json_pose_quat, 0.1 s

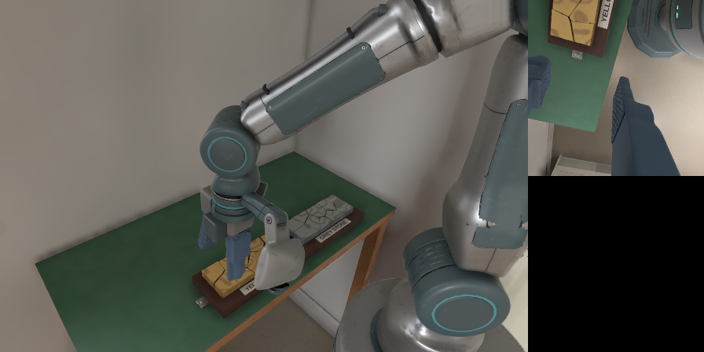R 344 140 172, 0 0 -100, -96 28 0, 70. Base. Camera 98 477 643, 42 -72 -55, -84 -53 5
{"arm": {"position": [0.344, 0.140, 0.172], "rotation": [0.003, 0.600, -0.800, 0.001], "gripper": 0.070}, "base": [0.000, 0.000, 0.000]}

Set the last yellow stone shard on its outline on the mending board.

{"done": true}
